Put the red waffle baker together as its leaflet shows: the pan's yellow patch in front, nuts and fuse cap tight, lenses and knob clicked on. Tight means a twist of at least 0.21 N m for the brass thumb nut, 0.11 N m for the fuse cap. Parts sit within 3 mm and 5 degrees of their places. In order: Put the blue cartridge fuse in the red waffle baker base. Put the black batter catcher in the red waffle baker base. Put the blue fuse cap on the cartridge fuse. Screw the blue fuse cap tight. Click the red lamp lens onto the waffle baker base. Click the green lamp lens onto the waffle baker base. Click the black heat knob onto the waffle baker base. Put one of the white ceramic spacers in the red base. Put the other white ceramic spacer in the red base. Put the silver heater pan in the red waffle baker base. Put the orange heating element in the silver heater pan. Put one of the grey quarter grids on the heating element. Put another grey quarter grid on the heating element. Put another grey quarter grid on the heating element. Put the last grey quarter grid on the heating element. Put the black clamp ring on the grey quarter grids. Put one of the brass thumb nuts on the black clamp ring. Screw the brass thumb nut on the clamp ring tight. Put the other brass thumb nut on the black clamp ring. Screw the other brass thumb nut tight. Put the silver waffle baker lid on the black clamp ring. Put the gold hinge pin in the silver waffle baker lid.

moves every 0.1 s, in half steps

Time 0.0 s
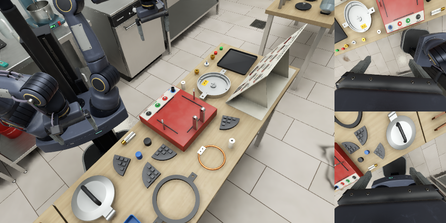C551 R404647347500600500409500458110e328582362 L471629463500600500409500458110e393581460

R497500500 L497498500
B500503505
B500509516
B501518532
B501527548
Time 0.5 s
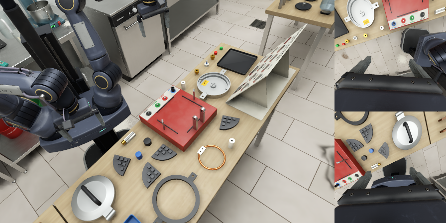C551 R411647350500600500411500454110e334582363 L472628469500600500412500453110e395581463

R504498505 L504502505 B501533560
B500538569
B500539571
B500539570
B500537567
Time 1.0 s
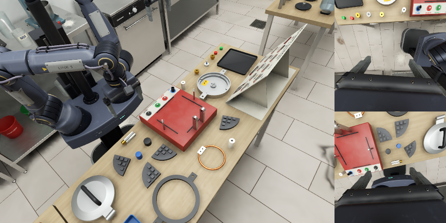C551 R448647379500600500427500432110e367582369 L476629509500600500427500432110e402581481

B500531557
B500525546
L496498498 B500516529
B500508514
hold
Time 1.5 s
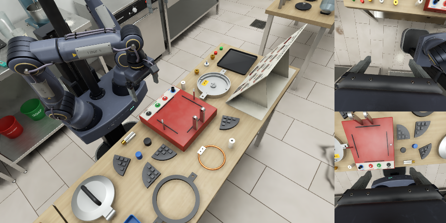C551 R461647394500600500435500424110e385582376 L473629527500600500435500424110e404581492

hold
hold
hold
hold
hold
hold
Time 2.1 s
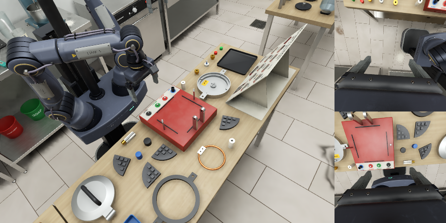C551 R461647394500600500435500424110e385582376 L473629527500600500435500424110e404581492

R494510492500492500460 L511512494500500500460
R490524480500480500460 L526530487500502500460
R483548462500462500460 L551558475500504500460
R474568447500448500500 L571578467500506500460
R469584435500434500500 L584594462500508500460
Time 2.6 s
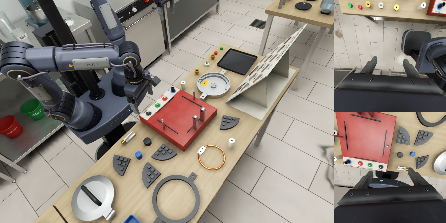C551 R458656387500600500456500410100e382583372 L483640523499600500433499425074e411580494

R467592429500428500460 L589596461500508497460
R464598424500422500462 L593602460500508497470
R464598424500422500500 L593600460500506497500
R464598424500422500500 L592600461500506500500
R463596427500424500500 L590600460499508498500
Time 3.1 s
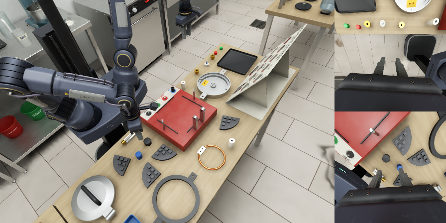C551 R448684366499600500530500404048e380587361 L510669511499600500428499430030e437580496

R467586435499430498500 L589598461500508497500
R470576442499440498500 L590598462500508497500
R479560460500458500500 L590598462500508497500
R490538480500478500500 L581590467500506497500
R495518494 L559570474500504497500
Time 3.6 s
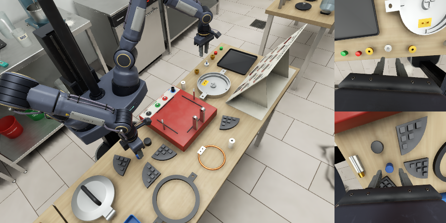C551 R443701355500600500564500423048e382592352 L532694502499600500424499435030e466589494

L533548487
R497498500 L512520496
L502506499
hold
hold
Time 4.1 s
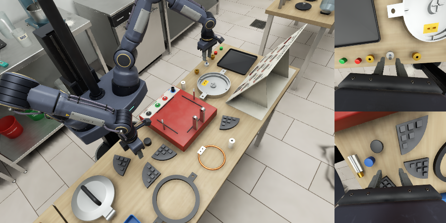C551 R443701355500600500564500423048e382593352 L535699500500600500424500435030e473592493

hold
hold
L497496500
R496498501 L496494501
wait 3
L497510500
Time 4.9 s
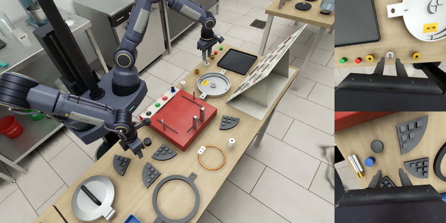C551 R443701355500600500564500423048e382593352 L535698501500600500424500435030e472592493

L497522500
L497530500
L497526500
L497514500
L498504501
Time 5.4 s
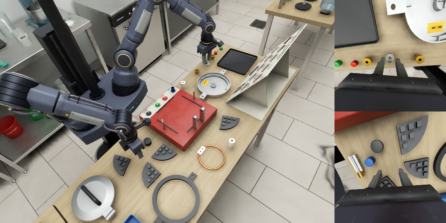C551 R443701355500600500564500423048e382593352 L535704500500600500424500435030e475594493

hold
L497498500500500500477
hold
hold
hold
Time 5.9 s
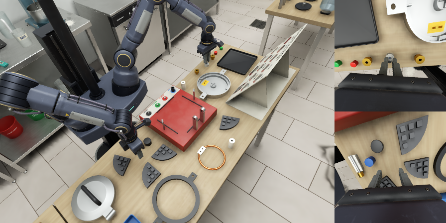C551 R443701355500600500564500423048e382593352 L535704500500600500424500435009e475594493

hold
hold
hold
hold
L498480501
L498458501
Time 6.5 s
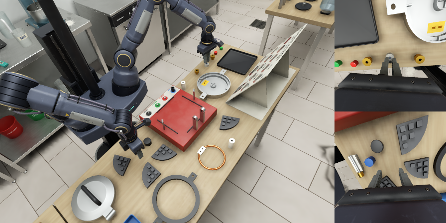C551 R443701355500600500564500423048e382593352 L535704500500600500424500435009e475594493

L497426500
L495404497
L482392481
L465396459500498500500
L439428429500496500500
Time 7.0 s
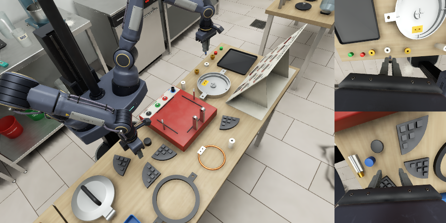C551 R443701355500600500564500423048e382593352 L531680496501600500424500435009e461586493

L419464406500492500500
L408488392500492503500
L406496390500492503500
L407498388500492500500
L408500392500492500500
